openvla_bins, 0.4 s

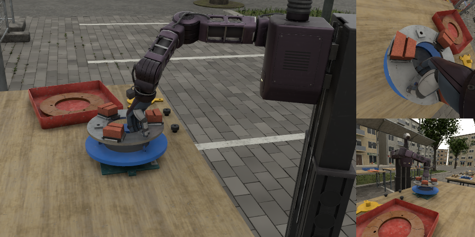R -111 47 1139, 25 96 14, -68 7 73, 30, tips 13 19 104, 18 64 105, 4 59 106, -11 66 102, -23 72 92. Base. Camera 651, 4 -91 -42

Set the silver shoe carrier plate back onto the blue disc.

128 129 129 131 128 131 46 128 128 128 128 128 128 128 128 128 128 128 128 128 128 128 128 128 128
